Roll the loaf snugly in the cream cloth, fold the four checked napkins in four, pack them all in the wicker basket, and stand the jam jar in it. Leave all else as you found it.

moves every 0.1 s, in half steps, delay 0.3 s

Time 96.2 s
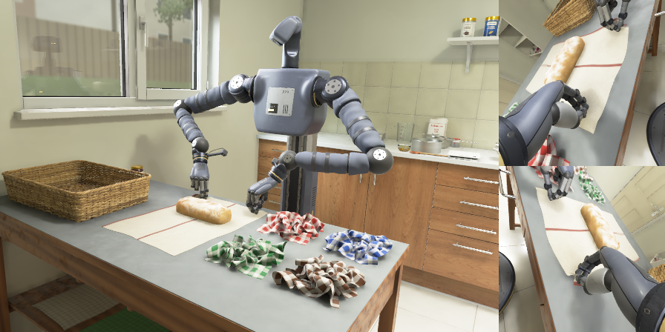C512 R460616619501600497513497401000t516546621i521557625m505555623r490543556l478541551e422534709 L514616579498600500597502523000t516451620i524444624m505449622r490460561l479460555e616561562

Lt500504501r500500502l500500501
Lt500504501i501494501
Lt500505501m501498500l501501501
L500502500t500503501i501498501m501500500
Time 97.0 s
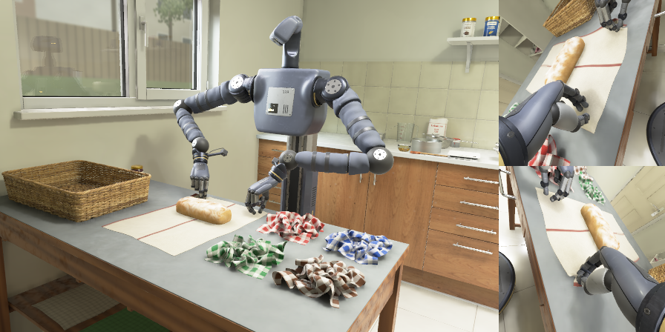C512 R460616619501600497513497401000t515546621i518557625m503554623r490543556l478541551e422534709 L514615579498600500597502523010t515465624i524440625m507440625r490460566l479461560e616561562

L504492500t500518501i500485500m500483501
L504496502m500488500
L504500502
L504500502
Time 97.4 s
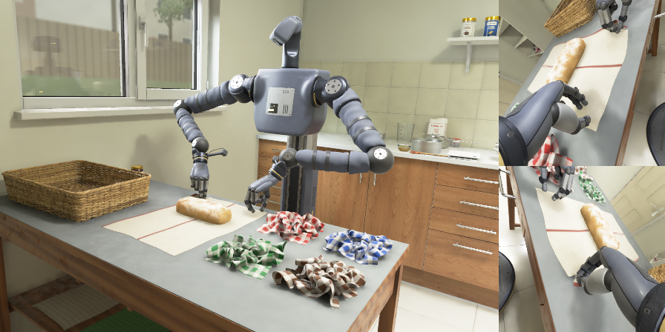C512 R460616619501600497513497401000t515546621i517557625m503554623r490543556l478541551e422534709 L514613579498600500597502523026t515473624i524431626m507432626r490460566l479461560e616561562

L504500502500500498500
L506498502
hold
L504500500
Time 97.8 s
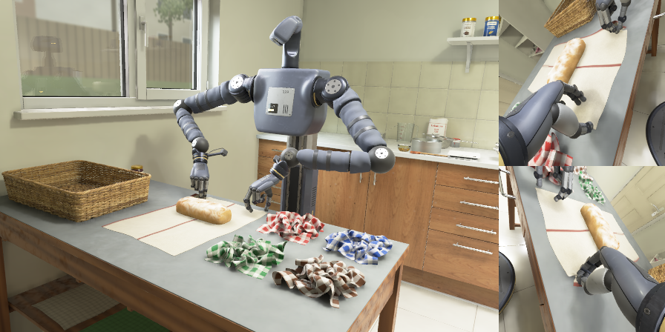C512 R460616619501600497513497401000t515546621i517557625m503554623r490543556l478541551e422534709 L515613580498600500597502523045t515483625i524423626m507423625r490460566l479461560e617560562

L506500502
L506500502
L504502500
L502504500500500498500
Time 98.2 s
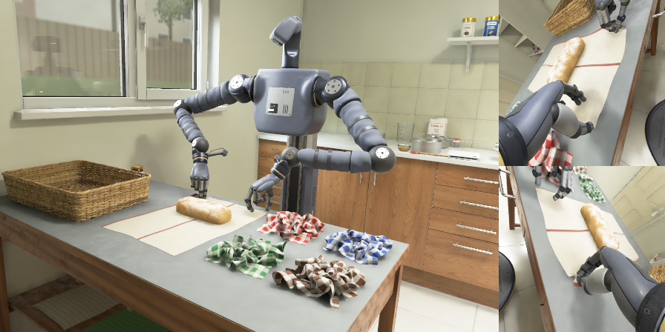C512 R460616619501600497513497401000t515546621i517557625m503554623r490543556l478541551e422534709 L516613580499600500597501523045t515483625i524423626m507423625r490460566l479461560e617560562

L500508500
L500510502
L500510502
L500510500
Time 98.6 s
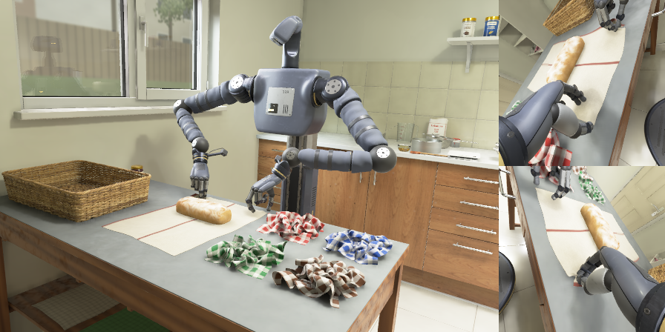C512 R460616619501600497513497401000t515546621i517557625m503554623r490543556l478541551e422534709 L517613580500600500597500523045t515483625i524423626m507423625r490460566l479461560e618559562

L500508500
L500506500
Lm499499500
Lt500500499
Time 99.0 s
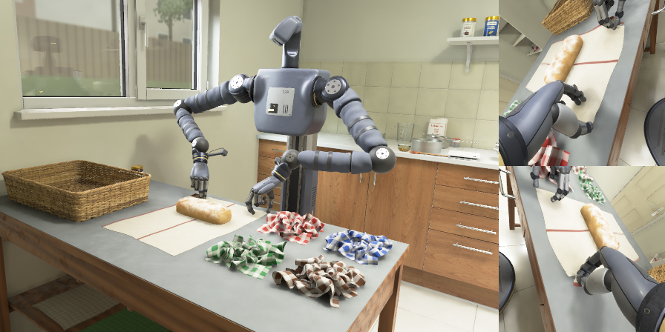C512 R460616619501600497513497401000t515546621i517557625m503554623r490543556l478541551e422534709 L517615580500600500597500523045t515483625i524424625m507424625r490460566l479461560e618560563

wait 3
Lt500496500i500504500m500504500
hold
Lt500496500i500505500m500504500
Lt500497500i500505500m500504500
Lt500497500i500505500m500504500
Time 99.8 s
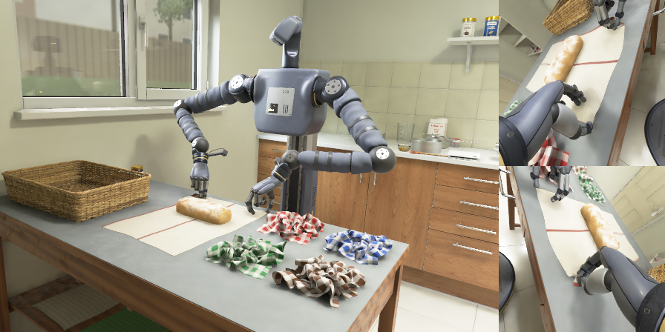C512 R460616619501600497513497401000t515546621i517557625m503554623r490543556l478541551e422534709 L517615580499600500597501523042t515482624i523425625m506425625r490460566l479461560e618560563

L504506500t500497501i500503500m500504501
Lt500497500i500501499m500504500
Lt500496500m500505500
Lt500495500i500501500m500506500
Li500499501m500501500
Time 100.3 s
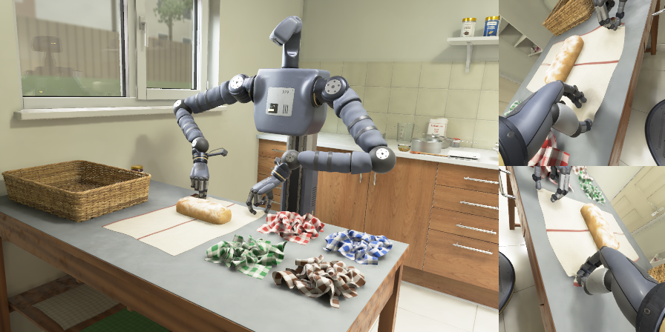C512 R460616619501600497513497401000t515546621i517557625m503554623r490543556l478541551e422534709 L516615580499600500597501523034t515477624i524426626m506431625r490460566l479461560e618560563

Lt500496500i500499500
Lt500496500
Lt500496500
Lt500496500
Lt500495500
Lt500494499
Lt500494499
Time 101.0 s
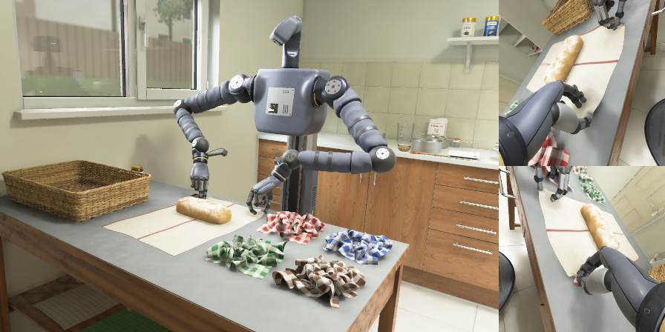C512 R460616619501600497513497401000t515546621i517557625m503554623r490543556l478541551e422534709 L517615580500600500597501523028t515471625i524426625m506431626r490460566l479461560e618560563

Lt500493499
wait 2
Lt500494499
Lt500493499
hold
Lt500493499
Lt500492499
hold
Lt500492499
Lt500490499
hold
Lt500488498i500499500
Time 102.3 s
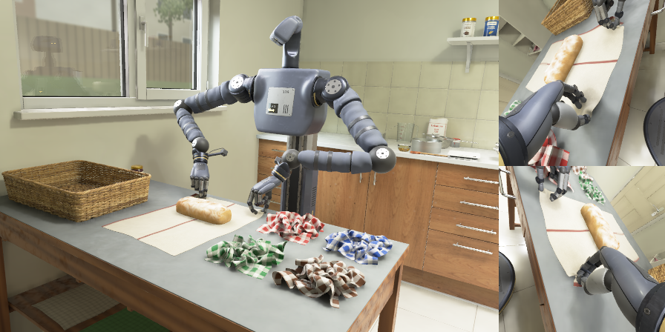C512 R460616619501600497513497401000t515546621i517557625m503554623r490543556l478541551e422534709 L517615580500600500597500523023t515467626i524426625m506432626r490460566l479461560e618560562

Lt501488498
Lt501488498
Lt502483494i500504500m500505498
Lt503466487i499514498m500514495r500500497l500500498
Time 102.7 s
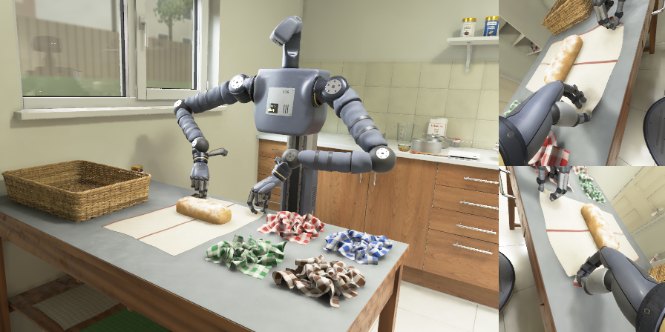C512 R460615619501600497513497401000t515546621i517557625m503554623r490543556l478541551e422534709 L517615581500600500597500523021t514465627i524425625m506432626r490460566l479461560e618560562

Lt505455477i498520495m500520492
Li498518495m499517493r500500497l501500497
Lr500500497
Lr500500497l501499497
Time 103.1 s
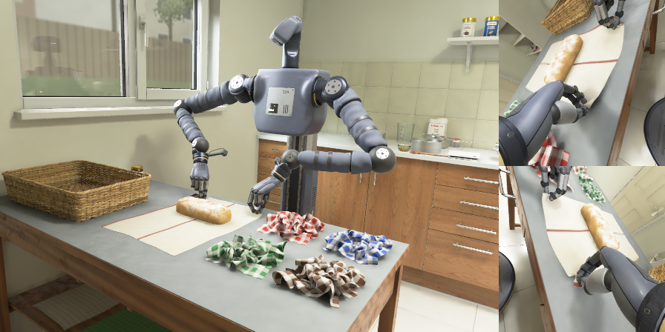C512 R460616619501600497513497401000t515546621i517557625m503554623r490543556l478541551e422534709 L517616580500600500597500523000t517447622i524431625m506437624r490460564l479461558e618560562

Lr500500497
Lr500500497l500500498
Ll500500498
R498498498 L502502500502500498500r500499497l500500498
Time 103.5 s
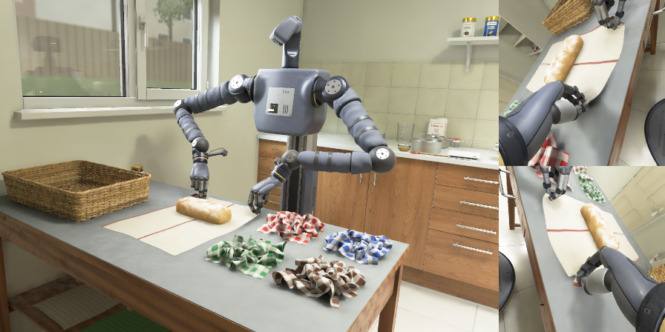C512 R460616619501600497513497401000t515546621i517557625m503554623r490543556l478541551e422534709 L517616580499600500597501523000t517444621i524432624m504439624r490460561l479461556e618560563

R496492496504500498500 L500494496l500499498
R494482494506500498500 L496484492504500496500
R492472490510500496500 L490472486508500494500r499499499l500499499
R490466486514500494500 L488464482510500492500l500499499
R486460482514500492500 L485462476512500490500r499498499
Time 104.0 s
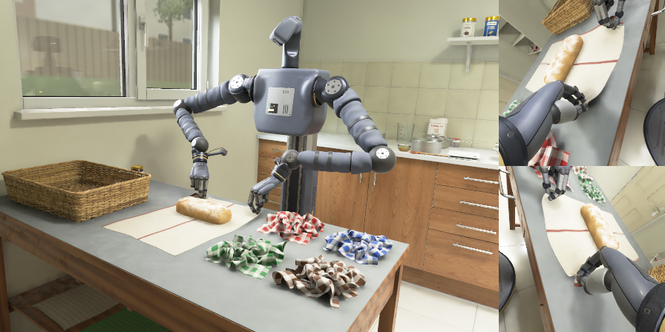C512 R459615619501600499513498401000t515547621i517557625m503553623r490543556l478541551e422533709 L517615580500600501597500523000t517444621i524432625m504440624r490459557l479460552e618560562

R484460478516500492500 L481460474516500490500
R481460472518500490500 L479458472518500488500
R479460468520500488500 L479458468520500488500
R475462467522500486500 L477462464520500486500
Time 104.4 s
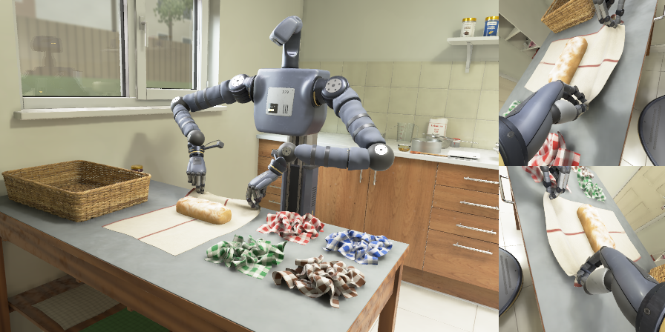C512 R457609617505600506513505401000t515547621i517557625m503553623r490543556l478541551e419530705 L515609577505600506597494523000t518444621i524432625m504443623r490458556l478459551e614557557

R475466463522500484500 L473468463522500486500
R471472459524500483500 L471472459524500483500
R469478457526500483500 L469478455526500483500e445478477
R469484453524500483500 L467484453524500483500
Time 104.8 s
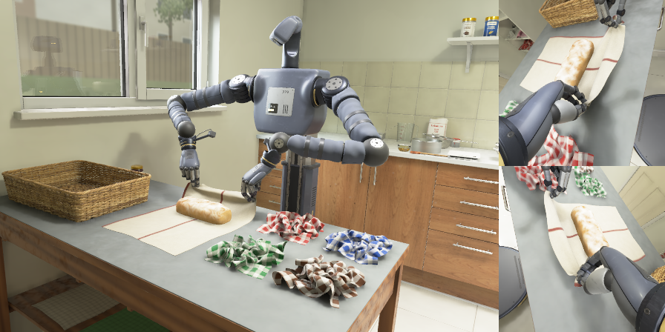C512 R453599611514597521514519403000t515547621i517557625m503553623r490543556l478541551e417528697 L510600570515597521596480521000t518443621i524431625m504443623r490457556l478459551e606552551

R469490451524500483500 L467492453524500483500
R467498451524500483500 L467500453524500483500
R467506451524500485500 L467506451522500486500
R467514453522500486500 L467514451520500486500
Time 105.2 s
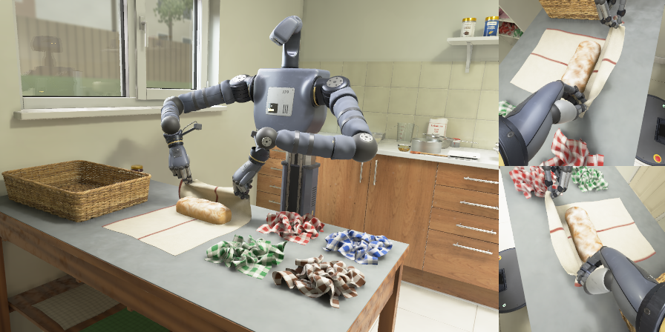C512 R447594602526589538518534408000t515547621i517558625m503553623r490543556l478541551e415530683 L504594561527589538592465516000t518443621i524431625m504443623r490457556l478459551e594548546

R467520455520500488500 L469520455520500486500
R469526457520502488500e528510413 L471526457520500486500
R473528463518502488500e532508413 L475528461518498488500
R477522470514500492500 L481524470514498490500
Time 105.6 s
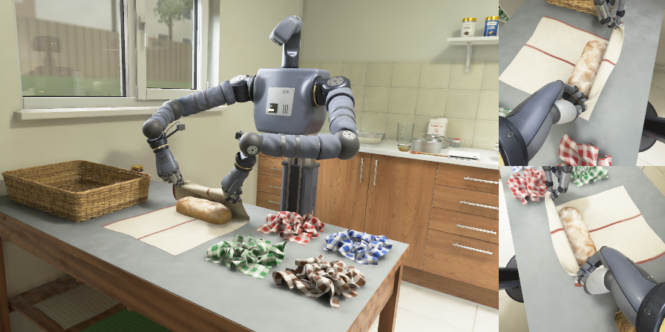C512 R440594592536577552523547415000t515547621i517558625m503553623r490543556l478541551e418533665 L497595552536577552588453509000t518443621i524431625m504443623r490457556l478459551e579546545

R486516480510500496500 L488516480508500494500
R494508492 L496508490
L500500498500500498500
hold
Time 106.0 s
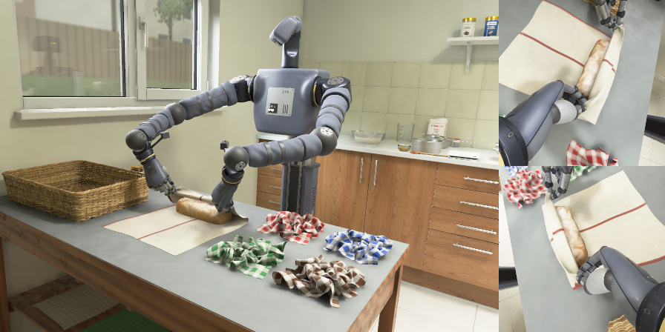C512 R435599584543566562527555421000t515547621i517558625m503553623r490543556l478541551e425535647 L492600544543565562583444502000t518443621i524431625m504443623r490457556l478459551e562544548

R500500500500500500500 L500500500
hold
R500500500
hold
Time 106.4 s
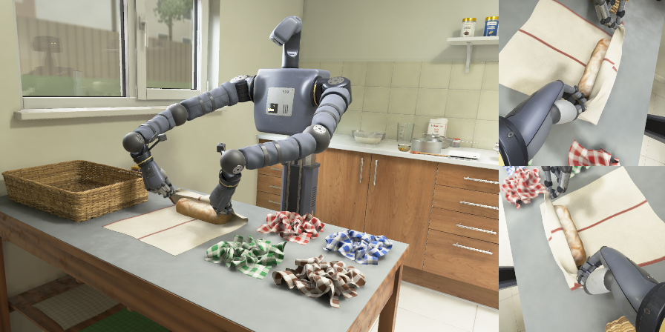C512 R434600583543565563528557422000t515547621i517558625m503553623r490543556l478541551e427536644 L491600543544564563582442501000t518443621i524431625m504443623r490457556l478459551e558543549

hold
hold
hold
hold
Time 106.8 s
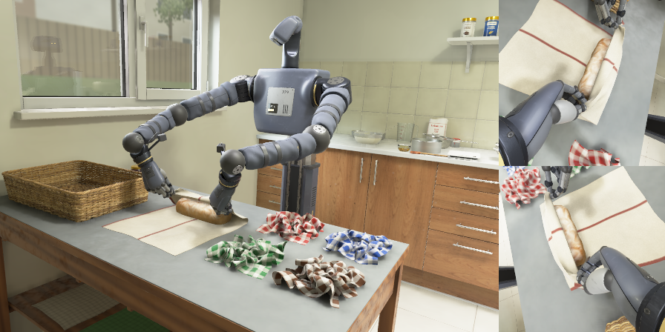C512 R434600583544564563528557422000t515547621i517558625m503553623r490543556l478541551e427536644 L491601543544564563582442501000t518443621i524431625m504443623r490457556l478459551e558543549

hold
R498502498 L500502498
R496506494502500498500 L498506494
R492510490 L494510490502500500500
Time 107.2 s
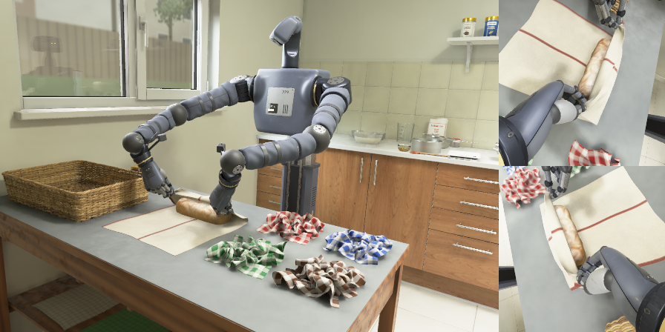C512 R434600583544564563528557422000t515547621i517558625m503553623r490543556l478541551e427536644 L491601543544564563582442501000t518443621i524431625m504443623r490457556l478459551e558543549

R488514486504500498500 L492512486
R488514484 L490512484502500498500
R490514488502498500500 L492512484502500498500
R492512492502498500500 L494510488
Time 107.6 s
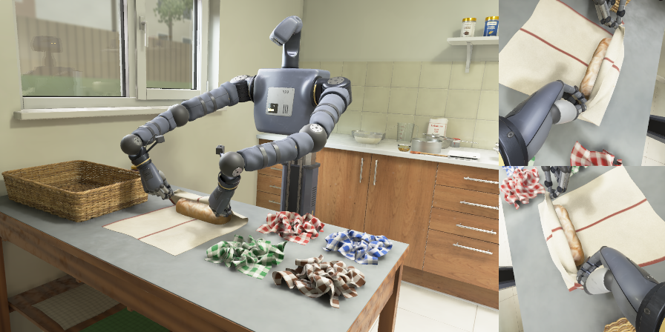C512 R433602581544563563528557423000t515547621i517558625m503554623r490543556l478541551e429536641 L490602541544563564582442500000t518443621i524431625m504443623r490457556l478459551e555543550

R494508494 L496506492500500500500
R496504496502500500500
L502502498
hold
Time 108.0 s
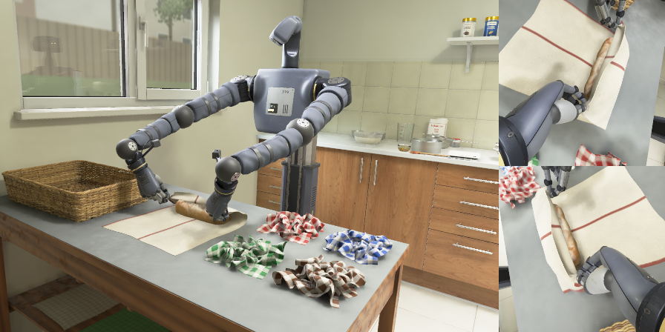C512 R431604579545562565529558424000t515547621i517558625m503554623r490543556l478541551e435536632 L488604539545562565581442500000t518443621i524431625m504443623r490457556l478459551e545539554

hold
hold
hold
hold
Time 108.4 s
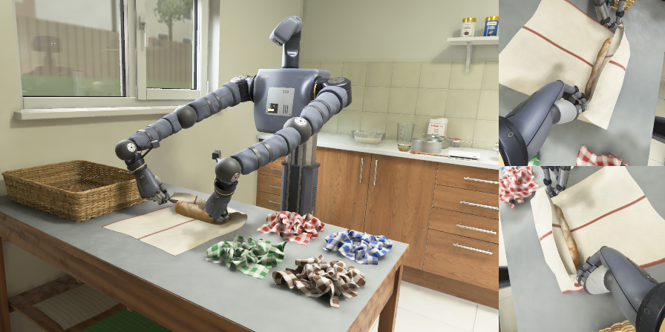C512 R430605579545561565529559425000t515547621i517558625m503554623r490543556l478541551e438536628 L488605538544562565581442500000t518443621i524431625m504443623r490457556l478459551e543538555

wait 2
Rt504523488i503483493m502489494r499500501l500500501 Lt501480487i498515496m501509495r500500501l500500501
Rt501505497i504493496m502499498r500498504l501499503 Lt499501498i498509498m502501499r500500503
Rt499485502i504505499m502510501r500498507l501497505 Lt498522503i499503500m502492502r500502507l501502505
Rt497479503i502509500m500513501r500498508l500499504 Lt497528504i499501501m502489503r500502508l501502507
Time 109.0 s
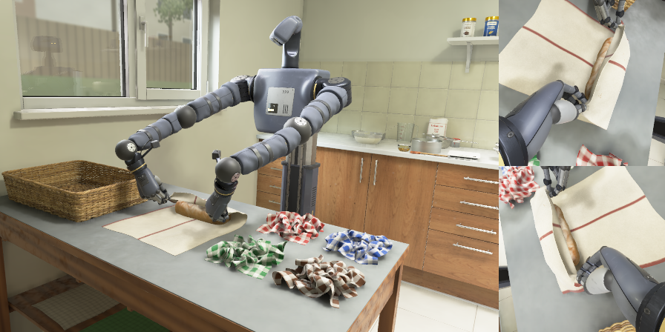C512 R430605579545561565529559425000t515547621i517558625m503554623r490543556l478541551e438536628 L488605538545562565581442500000t518443621i524431625m504443623r490457556l478459551e543538555

Rt497477504i502510501m500513502l500499502 Lt495532504m501488503
Rt499489502i501506501m500506501r500499503l500500502 Lt498517501m500495501r500501503l500500504
Rt500497500m500501500 Lt499505500m500499500
Rr500500501l501500502 Lt500499500r500500501
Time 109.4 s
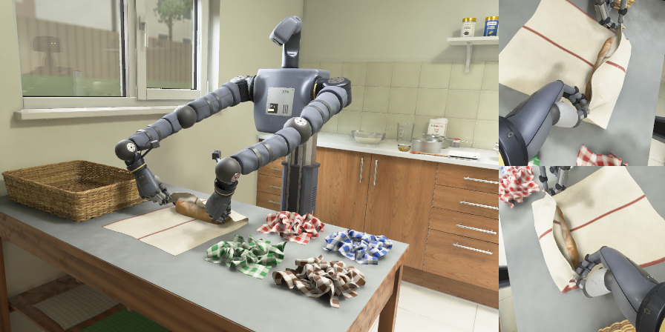C512 R430605579545561565529559425011t516536623i523562624m506562624r490541563l479539556e438536628 L489605538545562565581442500009t517459623i524434625m506437625r490459562l479460556e543538555

Rt500501500
Rl500500502
hold
Rl500500501
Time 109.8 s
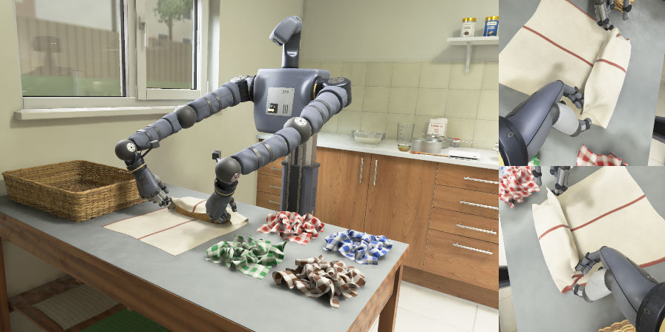C512 R430605579545561565529559425027t515526624i524568625m506568625r490540566l478539558e438536628 L489605538545562565581442500028t515475624i524433626m506432626r490460566l478461560e543538555

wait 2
R498494498498500500500 L500496496
R492488496494500502500 L500488492496500502500
R486478492490500506500 L498478486492500506500
R482470490488500508500 L500470478488500508500
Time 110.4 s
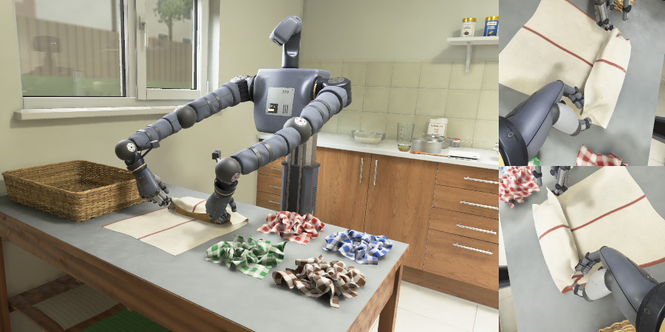C512 R430605579545561565529559425027t515526624i524568625m506568625r490540566l478539560e438536628 L489605538545562565581442500027t515474624i524433626m506432626r490460566l478460560e543538555

R486464492486502510500 L502464478486498510500
R494464498484504512500 L506464484484498510500
R508464506482506516500 L512464492480498512500
R522464514480510518500e448480589 L516462500478500514500e583502468
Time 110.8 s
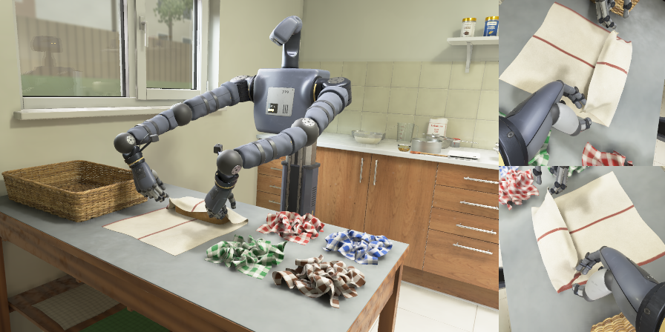C512 R427600576542568560527554420027t515526624i524568625m506568625r490540566l478539560e433534633 L488600534542568560584446504027t515474624i524433626m506432626r490460566l478460560e549538551

R532462517480510518500 L520462502478498514500
R534460517480510518500 L520462506478498514500
R534462517480510520500 L520462506476498515500
R534462517480510520500 L518462504476500515500
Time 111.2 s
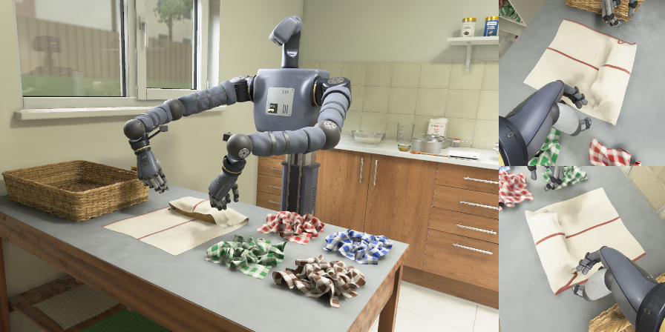C512 R429593578535580548515546413027t515526624i524568625m506568625r490540566l478539560e422531649 L490592532534580549588455512027t515474624i524433626m506432626r490460566l478460560e565539545

R534462517480508518500 L518462504478500516500
R532464517480508518500 L518464504478498516500
R528470515482508516500 L516470504480498512500
R522476512488506512500 L514476502484500508500
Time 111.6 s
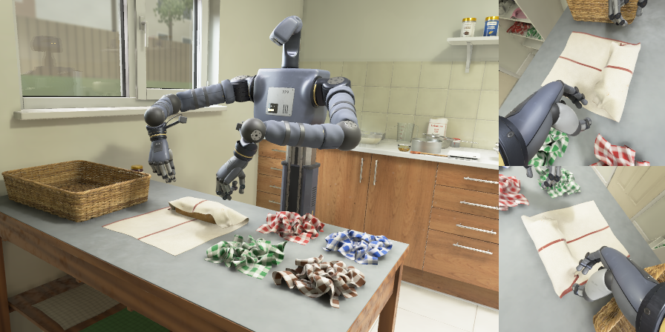C512 R436585581525591533502534406027t515526624i524568625m506568625r490540566l478539560e416526665 L494585532524591534593468520027t515474624i524433626m506432626r490460566l478460560e580538541

R514486506494504508500 L508486502492500506500
R506494502 L502496500
L500500498500500500500
hold
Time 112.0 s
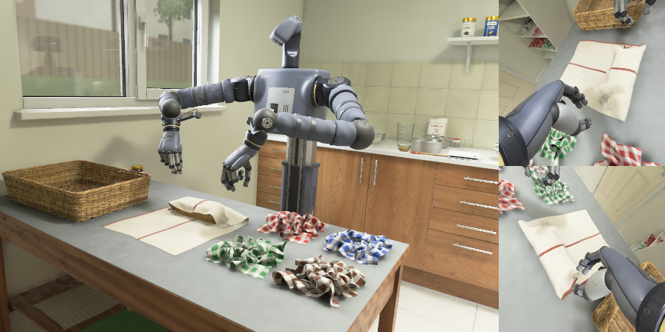C512 R440579583516596522495523403027t515526624i524568625m506568625r490540566l478539560e414523674 L497579532516596523595479524027t515474624i524433626m506432626r490460566l478460560e590537540

hold
Rt506503500i501505501m500501501
Rt530516497i502527500m500512503r500499508l500500501
Rt547535484i503554489m500545502r498512538l499501519
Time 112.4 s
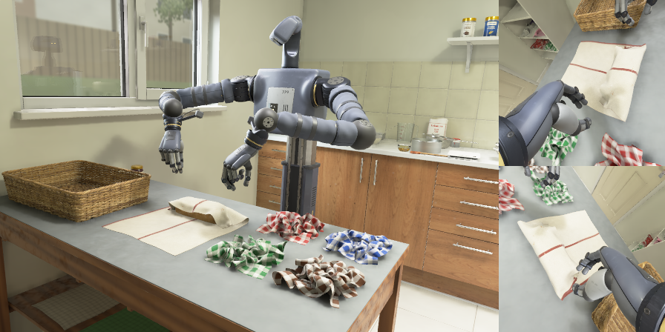C512 R441578583515597521494523403027t515526624i524568625m506568625r490540566l478539560e414523674 L497579532515597522595480524027t515474624i524433626m506432626r490460566l478460560e591537540

Rt544551467i502561476m499571486r493557553l491526542
Rt517557457i500543476m498565475r493600523l482570532
R500500500t491546464i500520484m498534481r495589492l483577507
R500500500498500500500t491524480i500508493m499511491l488552486
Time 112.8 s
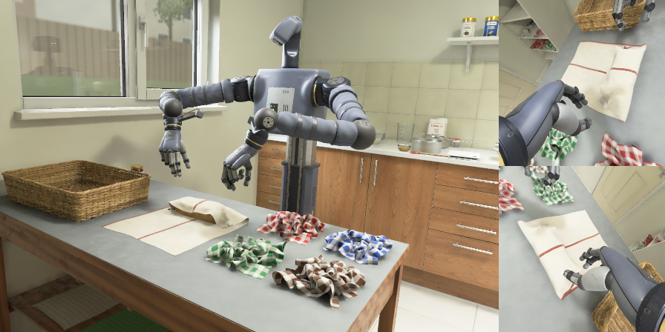C512 R441578583515597522494523403040t555549617i526609621m506599630r489543593l478538572e414523674 L497579532515596522595480524027t515474624i524433626m506432626r490460566l478460560e591537540

Rt494508493i500505494m500507493l498520485
Rt495503499i500503496m500505494r500504495l500507493
R508502504500502500500l500504496
R522506508498508502500l500502498
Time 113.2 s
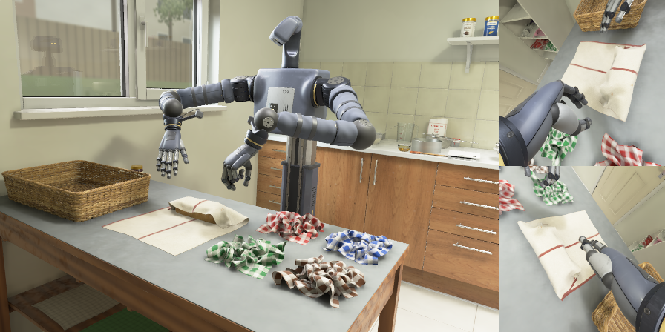C512 R441579583515597521494522403028t560602575i527641600m504648607r483642601l460618591e414523674 L497579532515596522595480524027t515474624i524433626m506432626r490460566l478460560e591537540

R538512513494512506500
R552518519492516510500
R563520523490520510500
R566520521490520510500e504518494
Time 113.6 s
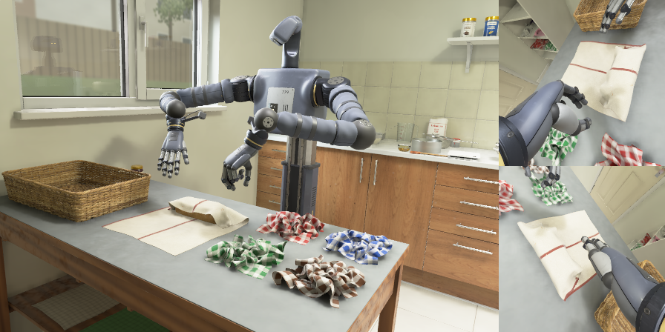C512 R444580584515597519490521403029t556604575i527643597m504653602r483644598l460623585e414523675 L497579532515596522595480524027t515474624i524433626m506432626r490460566l478460560e591537540

R564520521490520510500
R564520521490520510500
R564520521490520510500 L500500500
R564520521490520510500
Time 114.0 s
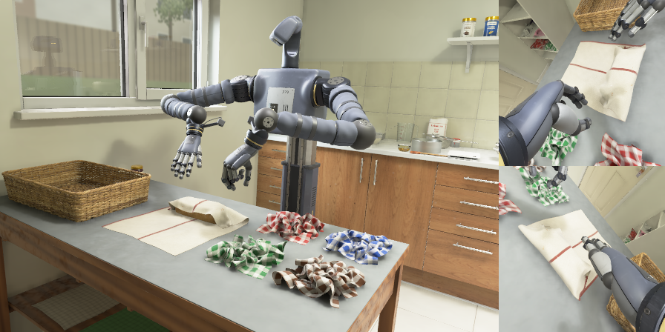C512 R457584588509599510475512404029t555604575i527643597m504653602r483644597l460623585e415527676 L497579532515596522595480524027t515474624i524433626m506432626r490460566l478460560e591537540

R560522521492518508500
R556528519492516506500
R548536519494514506500
R544540517496512504500e529544475
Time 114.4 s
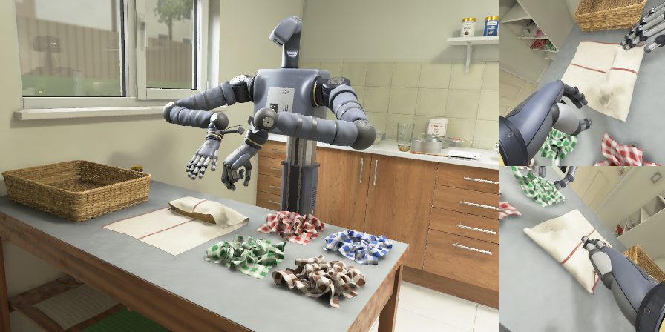C512 R471588593502600502460503408029t555604575i527643597m504653602r483644597l460623585e418536670 L497579532515596522595480524027t515474624i524433626m506432626r490460566l478460560e591537540

R542544517496510502500e530542479
R540544517496508502500
R540544517498508502500
R540544517498508502500
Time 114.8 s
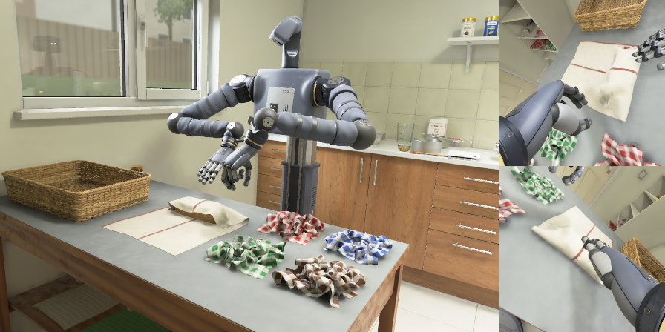C512 R481596596499600497451497413029t555604575i527643597m504653602r483644597l460623585e424547664 L497579532515596522595480524027t515474624i524433626m506432626r490460566l478460560e591537540

R536548515496508502500
R526548509496506502500
R514550502498504502500e520520498
R502554496e510510500
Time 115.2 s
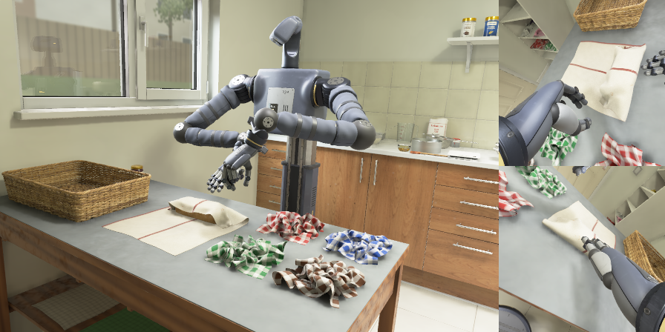C512 R490606600497600495445494416029t555604575i527643597m504653602r483644597l460623585e432556661 L497579532515596522595480524027t515474624i524433626m506432626r490460566l478460560e591537540

R496548492
R492538490
R492522488
R490510486
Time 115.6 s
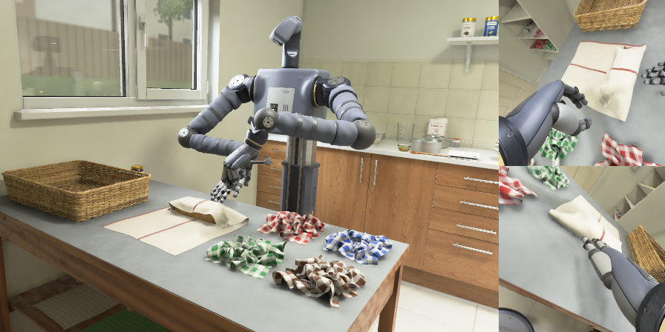C512 R492617600496600494443492418029t555604575i527643597m504653602r483644597l460623585e437562661 L497579532515596522595480524027t515474624i524433626m506432626r490460566l478460560e591537540

R490502486
R492500488
R494500492
Rm500501500
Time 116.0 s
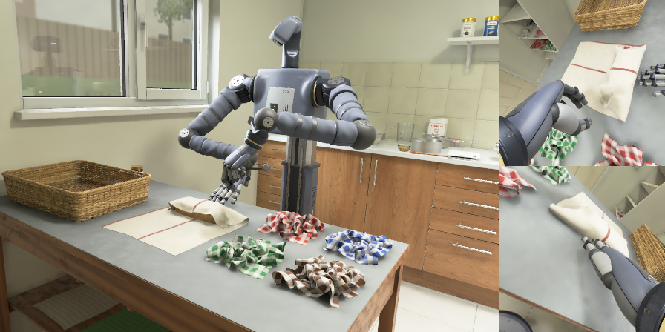C512 R490621597496600494443493418029t555604575i527643597m504653602r483644597l460623585e437562661 L497579532515596522595480524027t515474624i524433626m506432626r490460566l478460560e591537540

hold
hold
Rm500500499
Rm500500499
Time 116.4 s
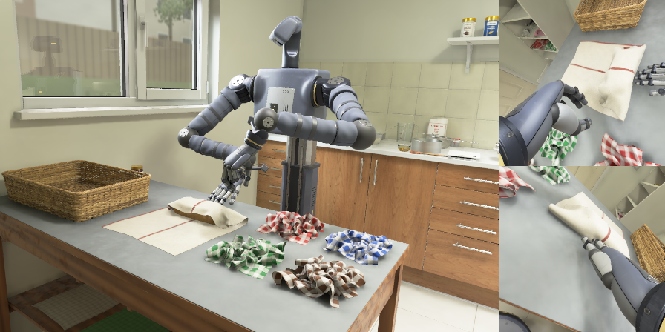C512 R489621596496600494443493418029t555604575i527643597m504653602r483644597l460623585e437562661 L497579532515596522595480524027t515474624i524433626m506432626r490460566l478460560e591537540

R500496500
R500492498
R498486496502500500500
R496478494
